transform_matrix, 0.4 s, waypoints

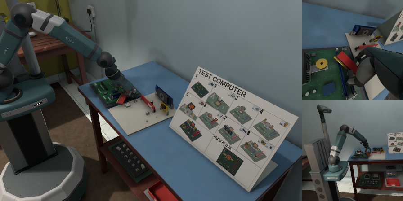R 350 488 29, -30 1 -95, 78 57 -25, 16, tips 17 25 106, 17 68 108, 6 45 65. Base. Camera 1234 -17 735, -64 49 -59, 61 79 0
matrix: -0.543 0.784 -0.302 0.350 0.821 0.570 0.005 0.488 0.176 -0.245 -0.953 0.029; gripper: 0.016; thumb: 0.017 0.025 0.106; index: 0.017 0.068 0.108; middle: 0.006 0.045 0.065
base: 0.000 0.000 0.000

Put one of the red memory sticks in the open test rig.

matrix: -0.542 0.784 -0.301 0.351 0.822 0.570 0.004 0.488 0.175 -0.245 -0.954 0.069; gripper: 0.012; thumb: 0.017 0.028 0.105; index: 0.017 0.065 0.107
